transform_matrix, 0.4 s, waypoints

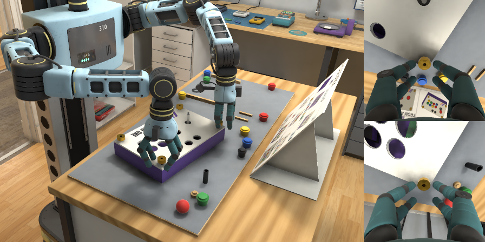R 569 -168 88, 3 -8 -100, 91 41 0, 32, tips 19 -24 131, 19 24 131, -19 25 131, -19 -24 131. L 586 125 89, 7 3 -100, -44 90 0, 31, tips 19 24 131, 19 -24 131, -19 -24 131, -19 25 131. Base. Camera 1082 -743 679, -52 68 -52, 78 63 3
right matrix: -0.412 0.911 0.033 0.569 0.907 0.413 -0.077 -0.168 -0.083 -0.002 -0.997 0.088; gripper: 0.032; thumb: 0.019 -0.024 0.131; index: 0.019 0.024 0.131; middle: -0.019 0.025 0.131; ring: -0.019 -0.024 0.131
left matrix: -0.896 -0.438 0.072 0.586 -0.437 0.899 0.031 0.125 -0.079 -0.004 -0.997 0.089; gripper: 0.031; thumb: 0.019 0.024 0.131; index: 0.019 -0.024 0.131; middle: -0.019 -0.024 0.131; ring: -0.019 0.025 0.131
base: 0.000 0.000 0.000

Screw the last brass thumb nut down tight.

right matrix: -0.411 0.911 0.035 0.568 0.908 0.413 -0.076 -0.168 -0.083 0.000 -0.997 0.086; gripper: 0.003; thumb: 0.019 0.000 0.122; index: 0.019 -0.012 0.114; middle: -0.019 -0.011 0.115; ring: -0.019 0.011 0.115
left matrix: -0.896 -0.437 0.074 0.586 -0.436 0.899 0.030 0.125 -0.079 -0.006 -0.997 0.087; gripper: 0.002; thumb: 0.019 -0.002 0.121; index: 0.019 0.012 0.114; middle: -0.019 0.011 0.115; ring: -0.019 -0.010 0.115
